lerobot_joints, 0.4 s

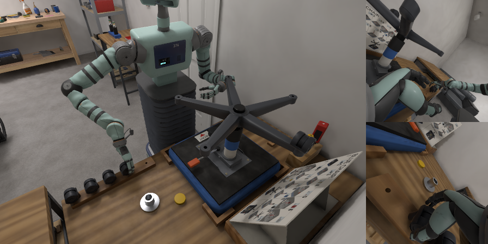R joints 5 73 -36 110 31 -46 64, 393 -405 68, 1 -14 -99, 100 9 0, 65, tips 12 0 104, 18 78 105, 4 78 105. L joints -12 15 2 127 124 -89 43, 269 102 268, -42 -90 -9, -91 42 0, 50, tips 12 -8 105, 18 -71 105, 3 -70 105. Torso joints 240. Base. Camera 1063 -431 839, -69 35 -64, 48 88 -3
{"right_j1.pos": 5.4, "right_j2.pos": 73.0, "right_j3.pos": -35.6, "right_j4.pos": 110.0, "right_j5.pos": 31.1, "right_j6.pos": -45.8, "right_j7.pos": 64.1, "right_grip.pos": 80, "right_thumb_x.pos": 12.4, "right_thumb_y.pos": 0.4, "right_thumb_z.pos": 104.1, "right_index_x.pos": 18.0, "right_index_y.pos": 77.5, "right_index_z.pos": 104.8, "right_middle_x.pos": 3.7, "right_middle_y.pos": 77.8, "right_middle_z.pos": 105.1, "left_j1.pos": -11.8, "left_j2.pos": 15.3, "left_j3.pos": 1.6, "left_j4.pos": 127.1, "left_j5.pos": 123.7, "left_j6.pos": -89.3, "left_j7.pos": 42.7, "left_grip.pos": 62, "left_thumb_x.pos": 12.4, "left_thumb_y.pos": -8.4, "left_thumb_z.pos": 104.5, "left_index_x.pos": 17.9, "left_index_y.pos": -70.8, "left_index_z.pos": 105.4, "left_middle_x.pos": 3.2, "left_middle_y.pos": -70.5, "left_middle_z.pos": 105.4, "t1.pos": 239.8, "forward.pos": 0.0, "left.pos": 0.0, "turn_left.pos": 0.0}

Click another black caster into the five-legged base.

{"right_j1.pos": 5.4, "right_j2.pos": 73.0, "right_j3.pos": -35.6, "right_j4.pos": 110.0, "right_j5.pos": 31.0, "right_j6.pos": -45.7, "right_j7.pos": 64.1, "right_grip.pos": 64, "right_thumb_x.pos": 12.4, "right_thumb_y.pos": 7.4, "right_thumb_z.pos": 104.1, "right_index_x.pos": 18.0, "right_index_y.pos": 69.9, "right_index_z.pos": 104.8, "right_middle_x.pos": 3.7, "right_middle_y.pos": 72.4, "right_middle_z.pos": 105.1, "left_j1.pos": -11.8, "left_j2.pos": 15.3, "left_j3.pos": 1.6, "left_j4.pos": 127.1, "left_j5.pos": 123.7, "left_j6.pos": -89.3, "left_j7.pos": 42.7, "left_grip.pos": 62, "left_thumb_x.pos": 12.6, "left_thumb_y.pos": -8.3, "left_thumb_z.pos": 104.5, "left_index_x.pos": 17.7, "left_index_y.pos": -71.2, "left_index_z.pos": 105.9, "left_middle_x.pos": 3.2, "left_middle_y.pos": -70.2, "left_middle_z.pos": 104.8, "t1.pos": 239.8, "forward.pos": 0.0, "left.pos": 0.0, "turn_left.pos": 0.0}
